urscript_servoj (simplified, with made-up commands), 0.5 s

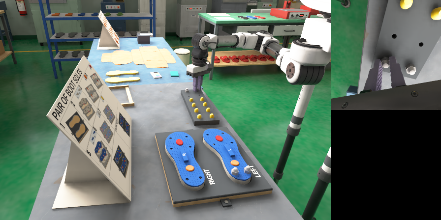R joints 87 93 -83 119 -84 95 -96, 614 -196 37, -1 -1 -100, 78 62 -1, 16. Torso joints 575. Base. Camera 743 902 510, 2 -88 -48, -100 -3 2
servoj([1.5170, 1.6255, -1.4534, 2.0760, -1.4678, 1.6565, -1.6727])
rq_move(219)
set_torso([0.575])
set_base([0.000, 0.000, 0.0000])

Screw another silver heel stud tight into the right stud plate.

servoj([1.4588, 1.7028, -1.3264, 2.0720, -1.3360, 1.7233, -1.7009])
rq_move(255)
set_base([0.000, 0.000, 0.0001])
